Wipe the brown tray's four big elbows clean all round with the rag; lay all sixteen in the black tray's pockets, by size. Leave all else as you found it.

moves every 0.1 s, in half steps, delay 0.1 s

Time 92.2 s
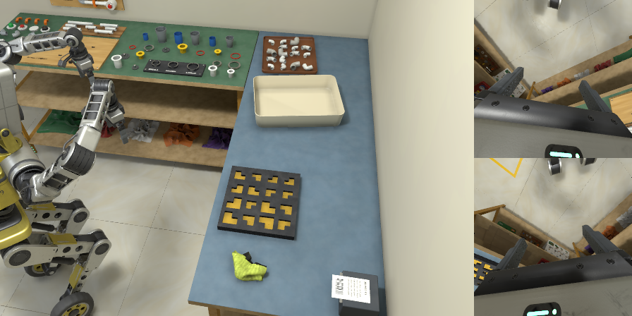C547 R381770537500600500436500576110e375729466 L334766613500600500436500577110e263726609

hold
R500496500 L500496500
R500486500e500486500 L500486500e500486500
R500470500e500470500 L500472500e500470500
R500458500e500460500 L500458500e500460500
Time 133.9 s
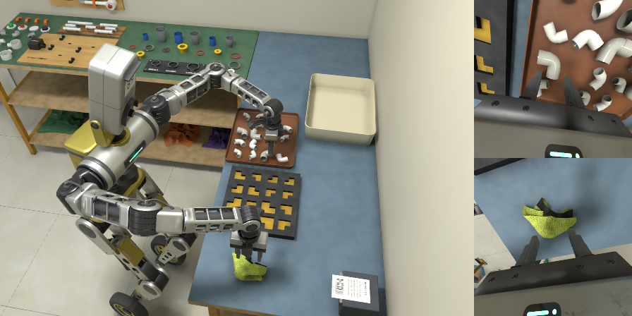C547 R505799420500600500598500483057e435726408 L530810554500600500509500600042e473747598

R494556499 L500528500
R499570502e506550490 L500522500
R500566500e507550493 L501514498
R499556497e506534499
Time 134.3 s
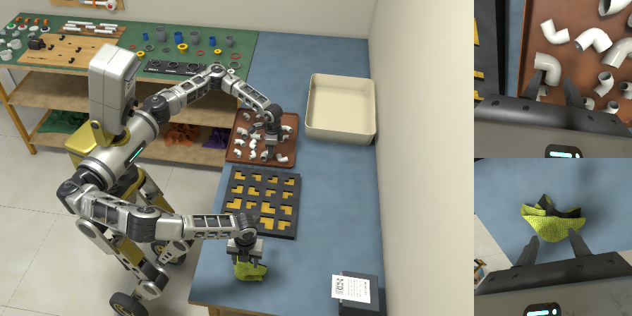C547 R503810420500600500598500483057e436735406 L530815554500600500509500600042e474749598

R500540500 L500502500
R500526500
R500516500500502500490 L500500500500500500460
R497512501502500501490 L500500500500500500460
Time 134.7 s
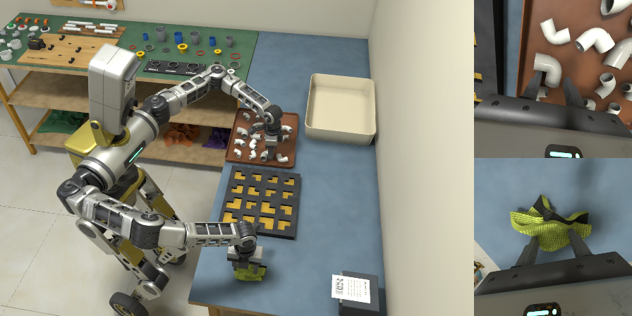C547 R503817420501600500598499482057e437737406 L530816554500600500509500600042e474749598

R497512501502500501490 L503500499500500500460
R497512501501500503490 L503500499500500500490
R497510501499500502490 L501500498500500500490
R497510501499500502490 L500500500500500500490
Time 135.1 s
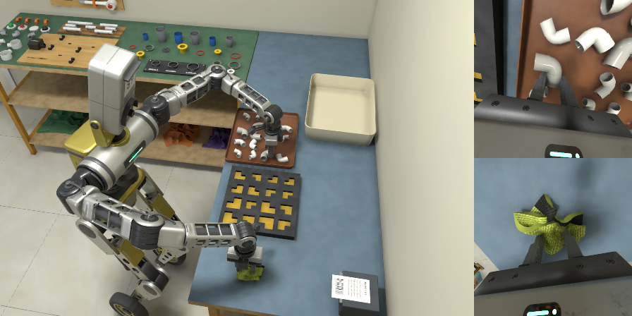C547 R504817420501600500598499482034e437738406 L530816554500600500509500600026e474749598

R496512500501500503490 L500500500
R496512500501500503490
R496512500501500503490
R496512500501500503490
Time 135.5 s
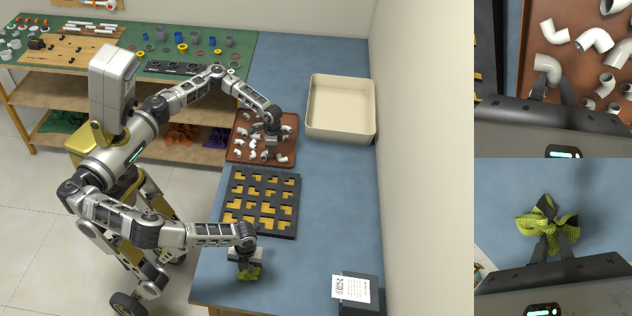C547 R504817420501600500598499482018e437738406 L530816554500600500509500600026e474749598

R496512500501500503491
R494512501501500503493
R494512501501500503494
R494512501501500503495
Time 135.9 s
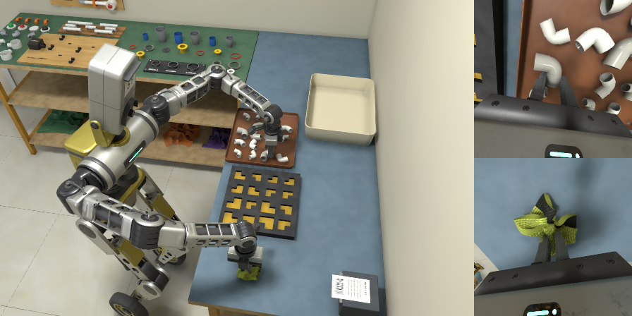C547 R504817420501600500598499482009e437738406 L530816554500600500509500600026e474749598

R494508501501500503495
R494496501501500503495 L501490498
R496476500 L500478500
R497442501 L500456500
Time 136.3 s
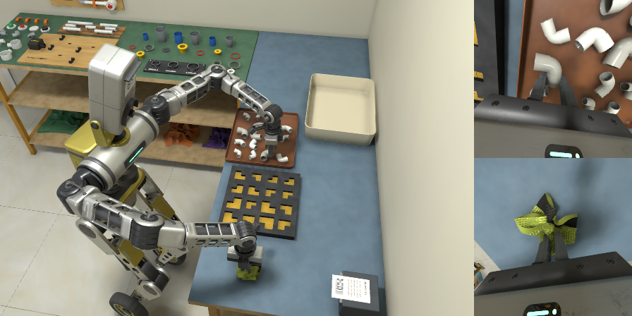C547 R503815420500600501598500482008e436736406 L530814554500600500509500600026e473748598

R500408500 L498438499499498502500
R500392500 L489424491493486503500
R498390503 L478420479488472504500
R498392522510498499500 L458428462478450510500
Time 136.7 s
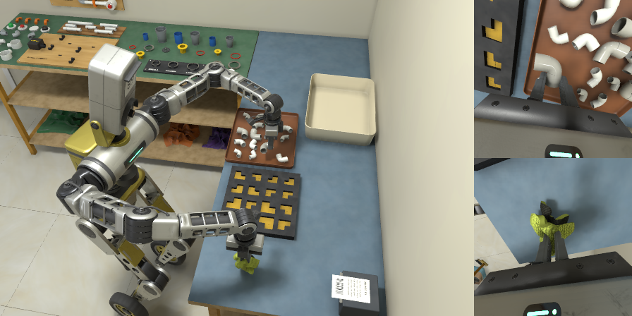C547 R503794420500600501598500482008e433726405 L528798552499600495499505600026e472746600

R497404547524498496500e484460499 L442438445467430515500
R496442580542500493500 L436444440463422522500
R493478606555500491500 L435448438463420529500
R494500616560500490500 L434448436464422536500
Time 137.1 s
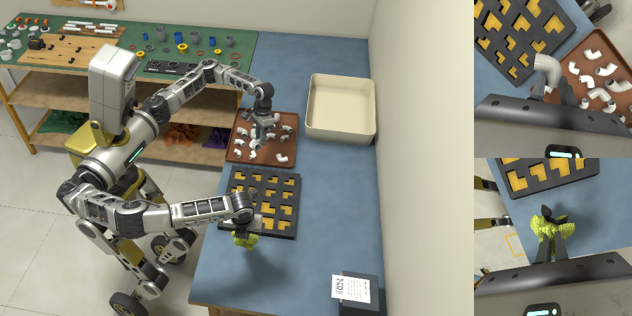C547 R502780436505596528598500482008e430723402 L514786540494595469445523580026e465745605

R493504618563500489500 L436448437465424542500
R491504617563500489500 L437448442467430546500
R491504617563500489500 L443452448471440543500
R491502617563500489500e500576481 L459464460479456534500
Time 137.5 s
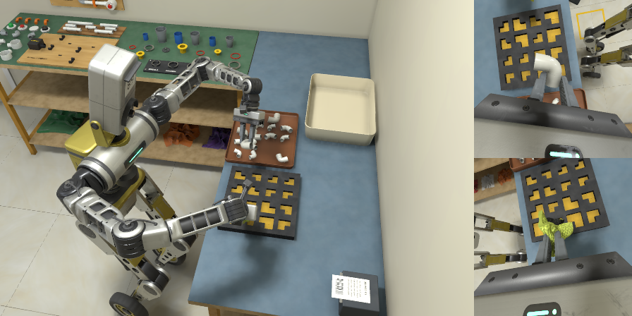C547 R501780461512573567598500482008e428735395 L501775528490582443408514537026e458746610

R491502614563500489500e502586489 L475478475485472524500
R492500612561500488500e503596499 L488490488493488512500
R491500610561500488500
R491500610563500489500
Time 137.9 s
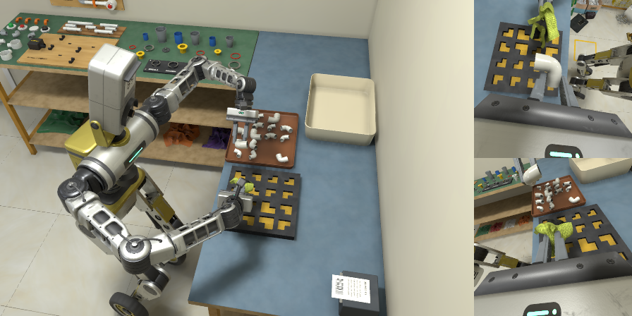C547 R499780485516536592598500483008e430755396 L497772524488577437403505524026e456747611

R490496607563500489500
R490498600560502490500 L500502500500500500500
R491498591555502491500
R493498569542502493500
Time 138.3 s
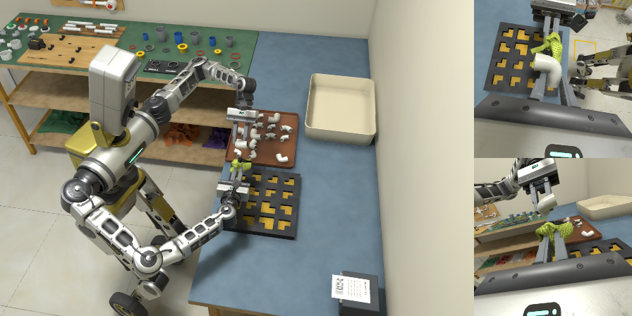C547 R497780507518492598598500482008e430783410 L498772524488577437403505525026e456747611

R494498543526500495500
R497500520513500498500
hold
hold
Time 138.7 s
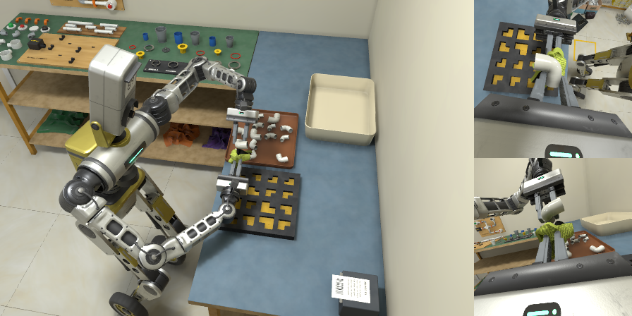C547 R497779513518479596598501482008e429791417 L498772524488577437403505525026e456747611

hold
hold
hold
R502500515 L496510476
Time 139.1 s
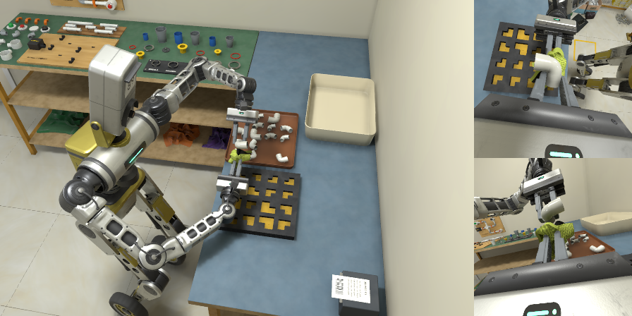C547 R497779513518479596598501482008e429790417 L498772524488577437403505525026e456747611

R505498526 L492520455499504494500
R505490508 L500518465496520483500e518492490
R505482480 L511510490496536469500
R511480474501500498500 L518504502498554457500
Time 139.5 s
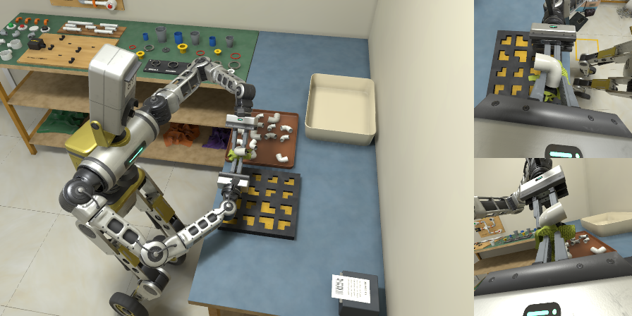C547 R498778513518480596598501482008e429789418 L498775518489577437409518538026e460746609

R516484482 L522502502505566447500
R518484483 L526500500510574442500
R513484482500500500500e504496498 L526496495511580441500e537484474
R508486484497500501500e506484487 L524494491513584445500
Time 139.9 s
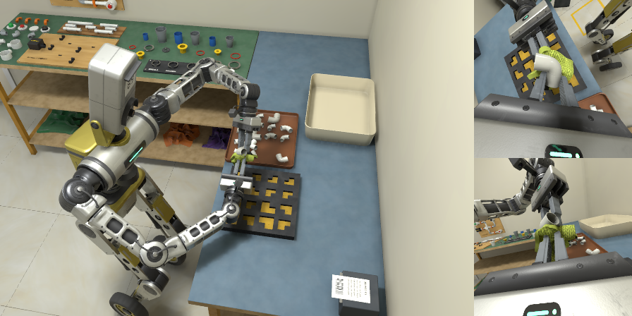C547 R501775509517479596598500482008e431787417 L503774518490584446454544577026e466744604

R506490487494500501500e507476481 L521490489514584447500
R505492489489500503500 L517490484513586452500
R505490491483500504500 L514490481511586455500
R504482493479500504500 L511492483511576462500
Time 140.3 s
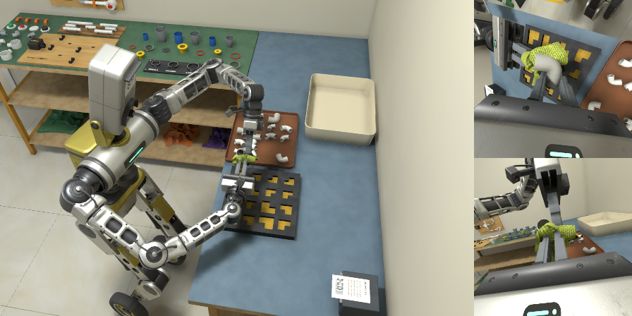C547 R502773507517488598598500482008e432780413 L507772515492591460526541588026e475741596

R502474497479500504500 L504496486513560471500
R499472502480500502500 L502496489513536482500
R495472504485500502500 L500498496513508494500
R487486506 L499504506509472508500
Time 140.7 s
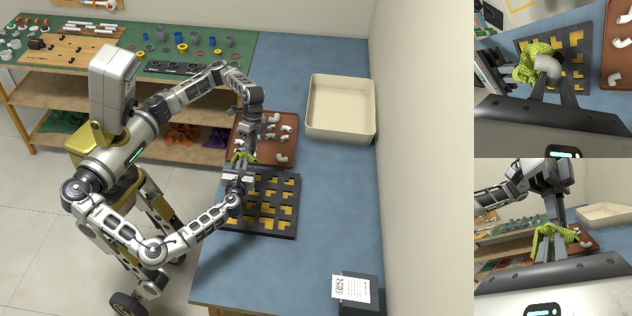C547 R502768506518503598598500482008e435768408 L508771513495596471555527579026e479739591

R481502507 L496508514503440518500
R486514503506500499500 L491510518500420523500e482502522
R489514503508498498500 L488508519499412528500e476500527
R489516503510498499500 L487506518498406529500
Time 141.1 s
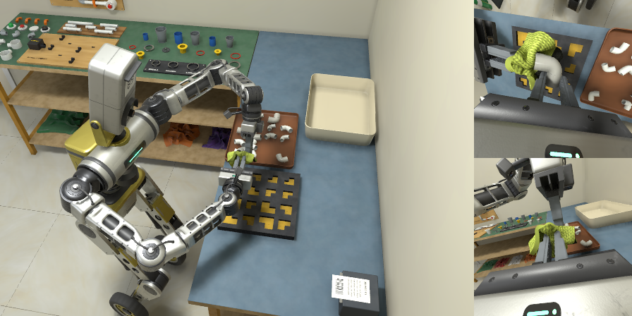C547 R500769506519501598598500481008e433771407 L506772517493595470505530595026e476739595

R490518505510498499500 L485506517497404531500
R496514507511498497500 L477506511495404535500
R497510508511500497500 L474504508497406536500
R496508510510500499500 L475502503497406538500
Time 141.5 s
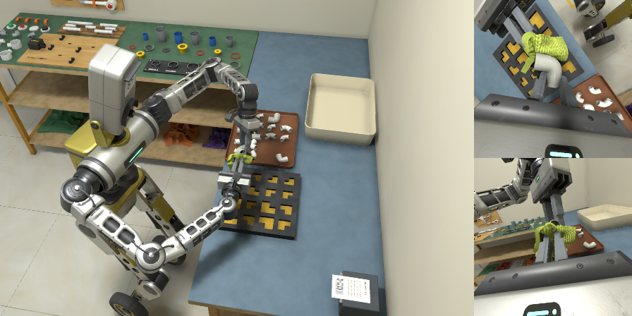C547 R499772507518493598598500482008e432778409 L501774520494593464436524573026e471741600

R492506514507500500500 L473498498499408539500
R486508515504500500500 L474496496503414537500
R478510512 L478496494505422534500
R471506508 L480496490505426529500e498492499
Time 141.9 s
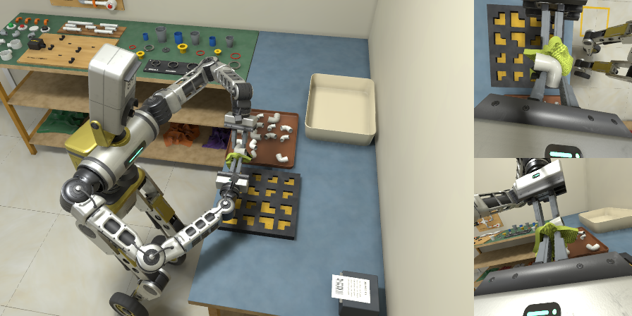C547 R496774509518489598598500482008e430782410 L496773519493592461402501520026e468742602

R470500507496498500500 L484494488508434526500e505490496
R476486504487498502500 L491494492512458515500e513484487
R488474500482500503500 L498498499517484503500e519484481
R501474498481500505500 L503500502516514493500
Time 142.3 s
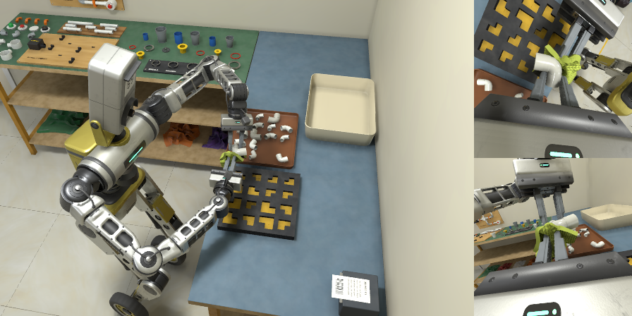C547 R491771510518497598598500482008e430776405 L494772518495594467401490486026e470739600

R512482496482500503500 L507502507512536488500
R522492495487500502500 L511502509508554484500
R528496493490500501500 L515502509506564483500
R520498494489500503500 L518502509505576480500
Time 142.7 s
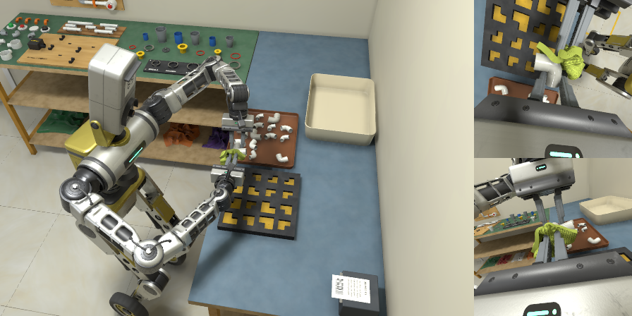C547 R494769509517508598599500483008e434766404 L496772520496597475402501521026e473738598

R510498495487502502500 L522502506506588478500
R500498496485502502500 L526500504508594479500e518490478
R497496493485500502500 L527498498510596480500e521486473
R503494495486500503500 L524496496511588483500
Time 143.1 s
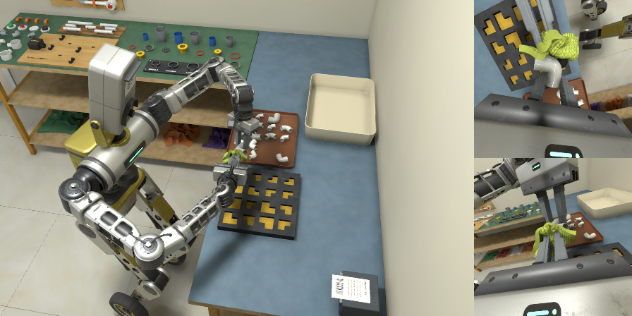C547 R495768508517518597598500482007e435757403 L502772520497599483438511577026e477737594

R512494496486500503500 L519496493510578487500
R518496502486500503500 L516496489509576489500
R521496504485500502500 L516496486508576491500
R520490503483500501500e514446523 L512498484511576493500
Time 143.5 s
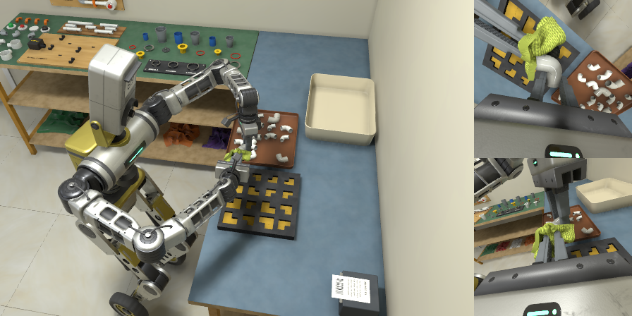C547 R497768508515529594599501484008e437749405 L506771519499600492490508599026e481735588

R521484504481504500500 L505498484517568496500
R512480507481504500500 L498498492515524498500
R498486511485502502500 L495498504514478497500
R499490506492502502500 L494498506507472497500
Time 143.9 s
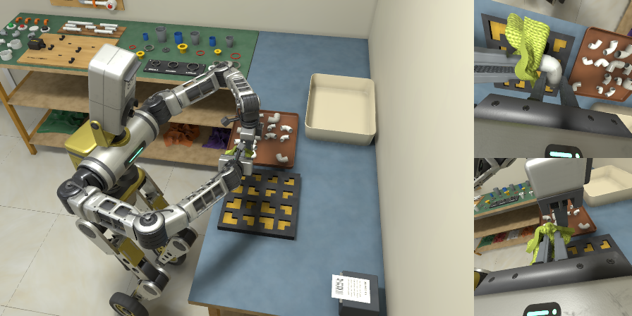C547 R500764508516542589598500482007e439737409 L507770518501600504511496599026e484733582

R500496504497500501500
R500500504 L499500497
hold
hold
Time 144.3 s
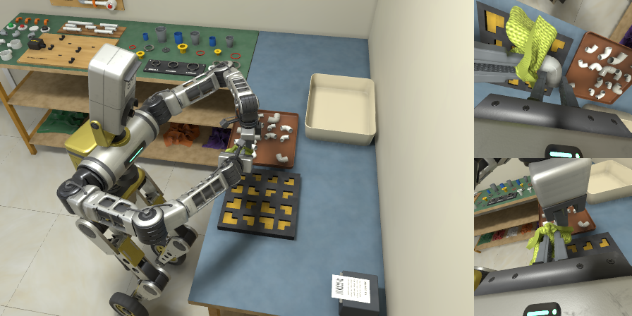C547 R499764508516544589598500482007e439735410 L507770518501600505506495600026e484733582

hold
R499498521503500499500 L496500500497482501500
R497496538 L493500503497468501500e494496510
R492498551508500498500 L491500504493460500500
R484506553511500497500 L487498499488452500500
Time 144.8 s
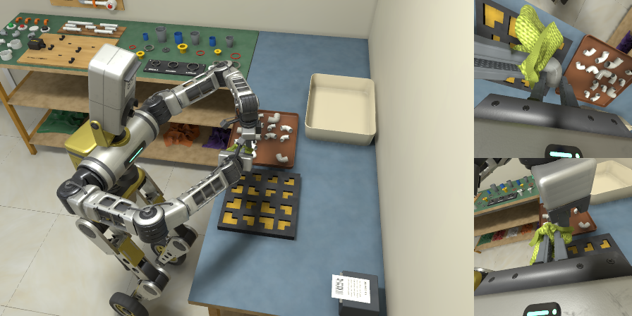C547 R499763512516543589598500482007e440735412 L506771520501600506493494600026e483733584

R471512536510500499500 L483498501488438500500
R461512509510500499500 L482496506490428501500
R472508485508500498500 L487498506493444503500
R492504471506500499500 L493500503496472502500
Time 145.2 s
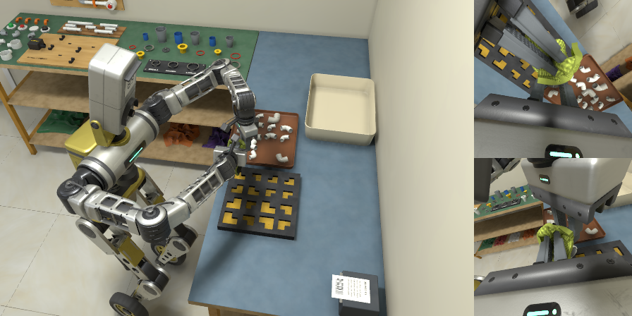C547 R493765517517536592598500482006e439739409 L503771520500600498450502587026e481734588

R509500466 L500502500497498501500
R516496463504500500500 L504504505498512499500
R510500461511500497500 L513516532500502500500
R503510464521500496500 L523532561502482501500
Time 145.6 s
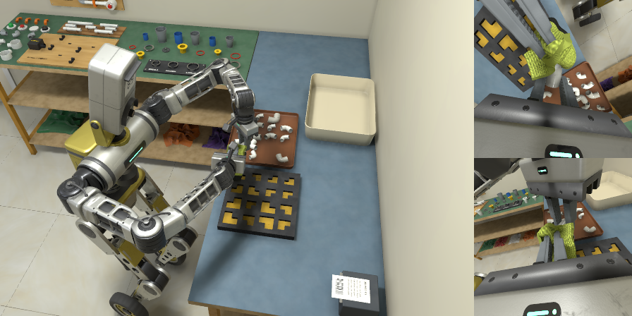C547 R495765509517533593598500482006e436744404 L503771521500600496448503585026e479736590

R501530491536498494500 L534550578502456501500
R505548519547498492500 L545564579502434501500
R509556531553500490500 L549572580503422502500
R508552529550502491500 L550572578504420500500
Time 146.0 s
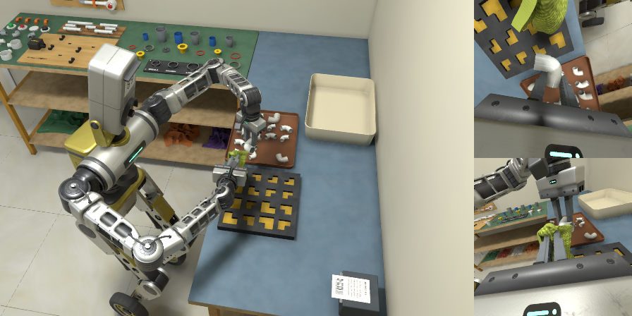C547 R495772509517505598599500483006e432775408 L511783538499600497420501560026e472742599

R505540519537502493500 L549570577503420499500
R503526511524500496500 L546570573503426499500
R501512506513500498500 L535570554503446499500
R501504503e496512510 L521570531501468498500e496504502
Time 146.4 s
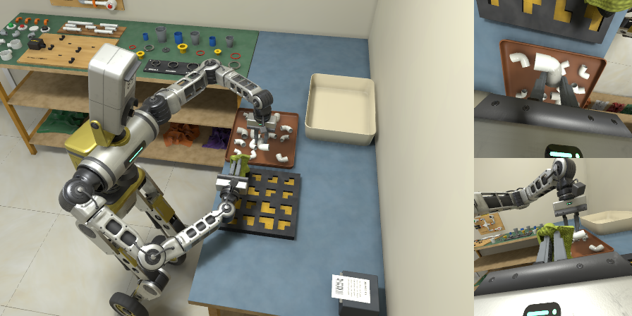C547 R496779512517480596598500482006e428791418 L521798554499600499400500508026e468746603

Re504496498 L509562512501486498500
L502552504
L500542500
L499532497
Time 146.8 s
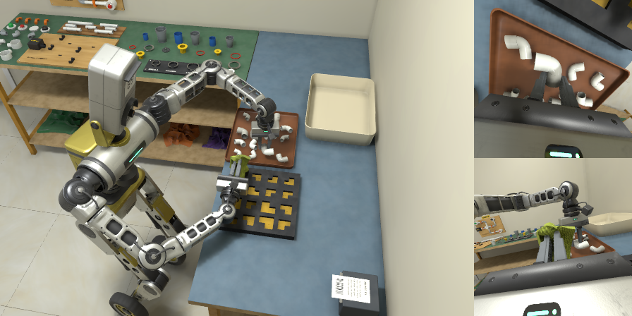C547 R496780513518479596598500482006e428790418 L523811556500600500400500498026e469746602

L499522497
L500514500500500500514
L500506500
L500502500
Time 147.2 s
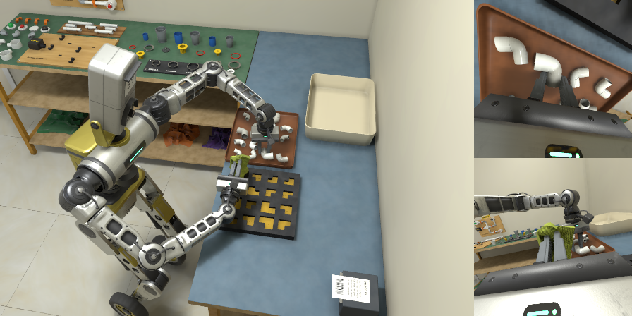C547 R496780513518479596598500482006e428790418 L523816556500600500400500499040e469747602

hold
L500498500
L500488500
L500476500
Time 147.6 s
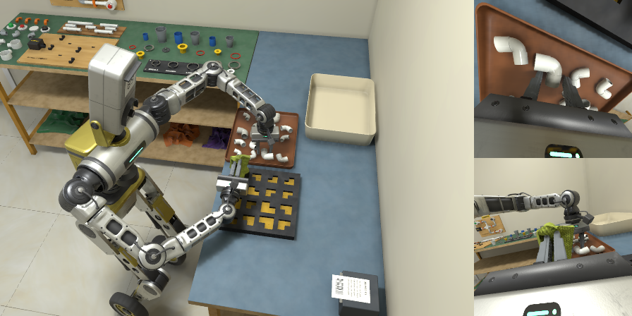C547 R497780513518479596598500482006e428790418 L523815556500600500400500499040e469747602

L500458500500506500500
L502444497500518500500
L507458493500544500500
L511482490500568500500
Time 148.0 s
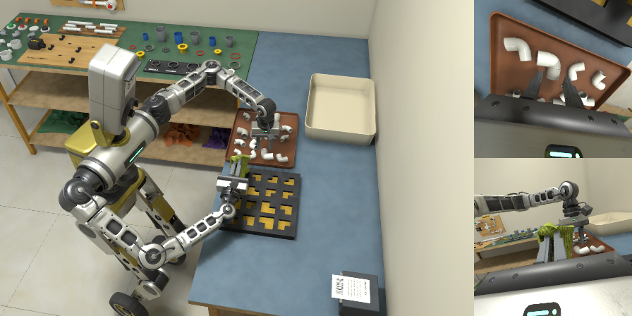C547 R496780513518479596598500482006e428790418 L524806556500600500400500509040e469746602

L512498488500580500500
L512500488500582500500
L513500487500582500500
L513500487500582500500
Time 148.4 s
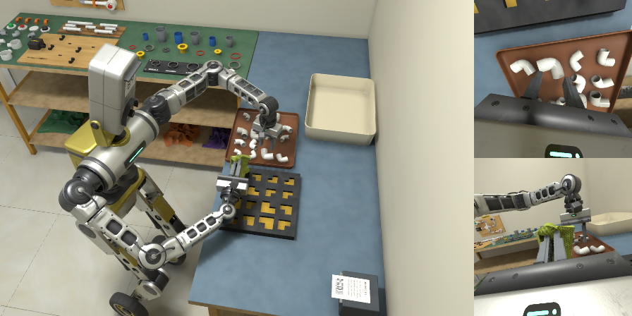C547 R496780513518479596598500482006e428790418 L526805553500600500422500562040e472746600

L512500488500584500500e513494487
L514500490500582500500e513494487
L514504490500578500500e513496487
L511508490500570500500e512500488
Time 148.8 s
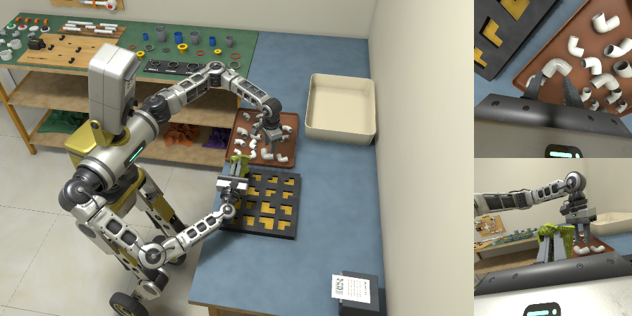C547 R496780513518479596598500482006e428790418 L529805551500600500471500596040e474745597

L507512493500546500500
L502516497500522500500
L500512500500508500500
hold
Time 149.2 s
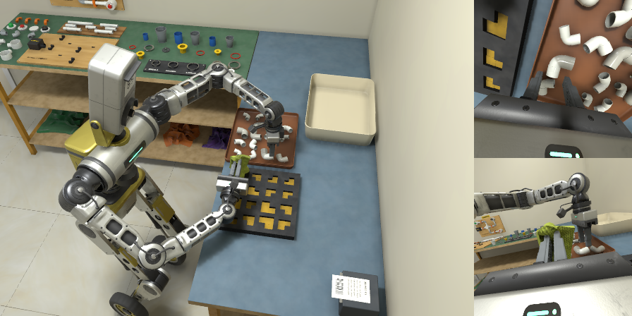C547 R497780513518479596598500482006e428790418 L530808549500600500501500600040e476745596

hold
hold
hold
hold
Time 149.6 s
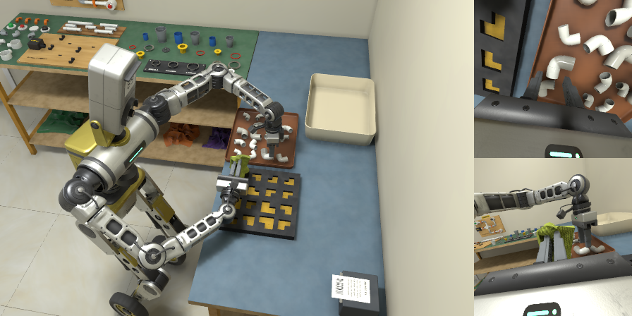C547 R496780513518479596598500482006e428790418 L530808550500600500501500600040e475745596

hold
hold
hold
hold
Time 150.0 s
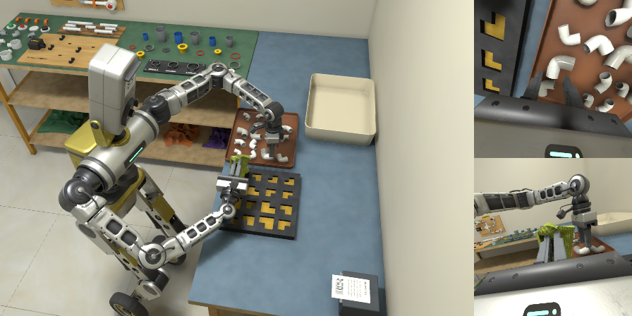C547 R496780513518479596598500482006e428790418 L530808550500600500501500600040e475745596

hold
L500514500
L500526500
L500532500
L500528500
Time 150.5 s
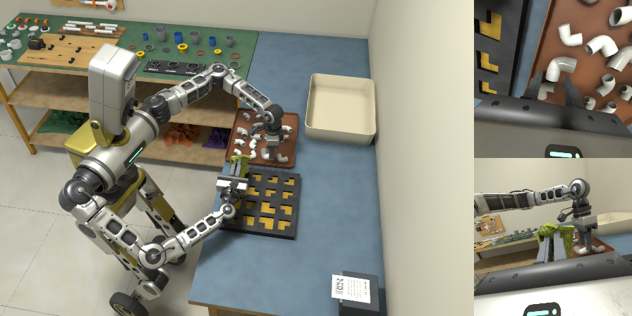C547 R496780513518479596598500482006e428790418 L530812549500600500501500600040e476746596

L500522500
L500514500
hold
L500502500500500500460
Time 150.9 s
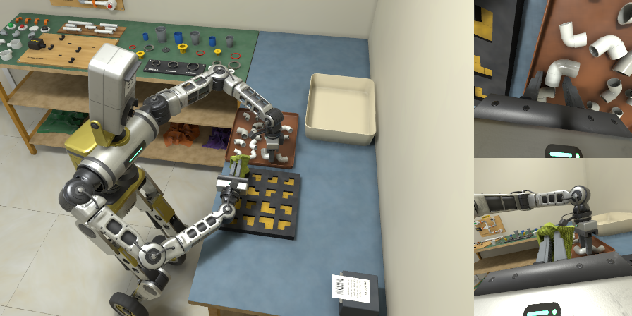C547 R496780513518479596598500482006e428790418 L530816549500600500501500600040e476747595

hold
hold
hold
R502500501 L500498500
R513500498 L500490500
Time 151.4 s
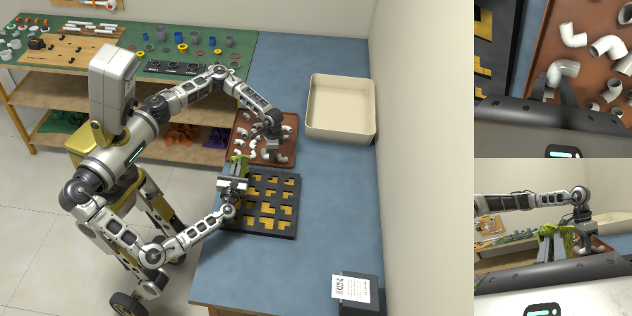C547 R497780513518479596598500482006e428790418 L530816549500600500501500600026e476747595

R524498496 L500476500
R526498495 L500454500
R525500497498500499500 L498434499500498500500
R517500496 L490420489492482502500
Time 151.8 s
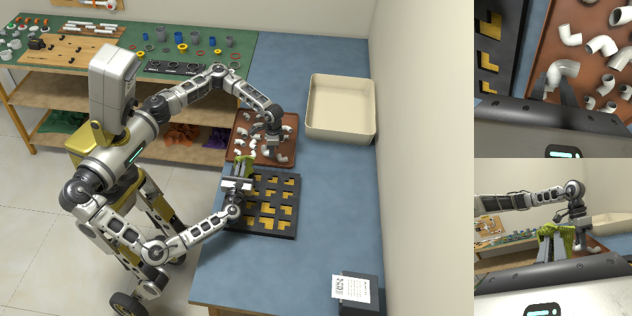C547 R502780512517479596598500482006e431788421 L530807549500600500500500600026e475745596

L480416476482464506500
R500500500 L467428463475442510500
L457442452468426518500
L453448447465418526500
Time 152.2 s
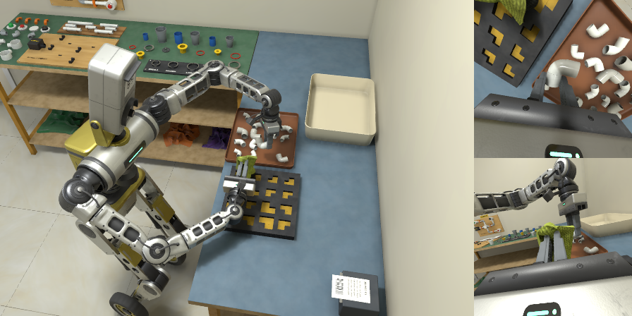C547 R503779512517479596598500482006e432788421 L523791542497598481461516591026e471744600

L454448446465418530500
L453450447466420536500
L454450448468422541500
L455450451469428547500
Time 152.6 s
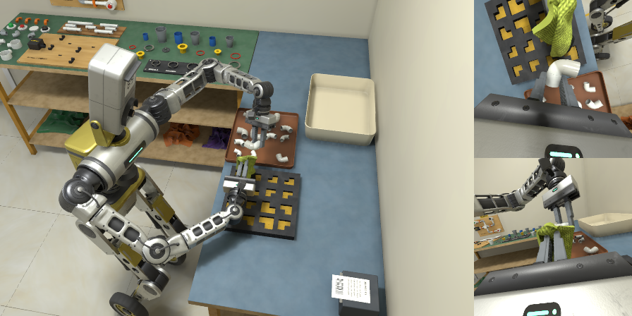C547 R503779512517479596598500482006e432788421 L513780531492589454413516547026e466744605

L460454454472438546500
L470466465480454537500
L482478480488472523500
L492490490494486510500
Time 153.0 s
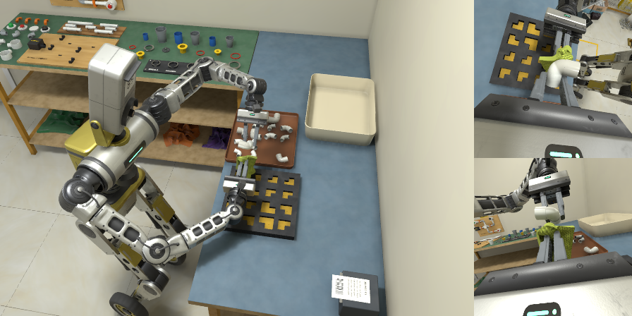C547 R503779512517479596598500482006e432788421 L506772523489577438401496513026e462745607

L497498498498496503500
hold
hold
R504500517 L497512475
